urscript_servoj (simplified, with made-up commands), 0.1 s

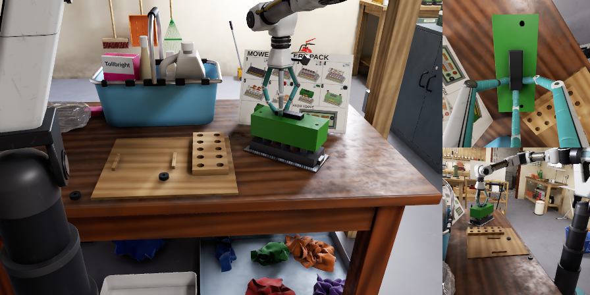R joints 69 80 -90 84 86 -72 -92, 437 -670 154, -6 -4 -100, -12 99 -4, 25, tips 0 -21 198, 18 10 199, -13 7 198. Torso joints 481. Base. Camera -524 -159 596, 84 -27 -47, -31 -95 0
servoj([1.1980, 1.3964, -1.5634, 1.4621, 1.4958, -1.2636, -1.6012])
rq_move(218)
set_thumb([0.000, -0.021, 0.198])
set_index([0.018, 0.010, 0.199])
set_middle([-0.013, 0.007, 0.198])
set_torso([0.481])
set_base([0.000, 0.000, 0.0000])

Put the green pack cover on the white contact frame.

servoj([1.1880, 1.3987, -1.5653, 1.4611, 1.4978, -1.2437, -1.6111])
rq_move(240)
set_thumb([0.002, 0.008, 0.188])
set_index([-0.014, -0.021, 0.179])
set_middle([0.001, -0.004, 0.193])
